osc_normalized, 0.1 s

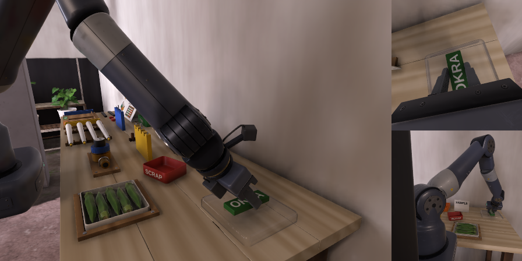R 574 -339 50, 65 2 -76, 3 -100 1, 35. Base. Camera 264 -682 329, 46 85 -27, 88 -48 -2

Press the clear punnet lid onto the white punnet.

[-0.095, 0.071, 0.043, 0.000, 0.000, 0.000, 0.43, 0.000, 0.000, 0.000]
